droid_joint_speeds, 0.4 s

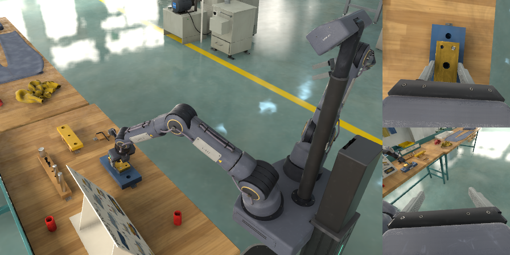R joints 69 -2 -14 94 54 99 60, 272 -493 387, 78 45 -43, 50 -86 0, 110. L joints 10 57 -21 61 19 34 140, 686 383 65, 45 -5 -89, -10 -99 1, 56. Torso joints 578. Base. Camera -372 951 1087, 59 -57 -58, -69 -73 2

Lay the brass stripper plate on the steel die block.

[-0.01, 0.00, 0.01, 0.00, 0.00, -0.01, 0.01, 0.00, 0.02, 0.07, 0.01, -0.04, 0.01, -0.02, -0.01, 0.58, 0.000, 0.000, 0.000, 0.000]
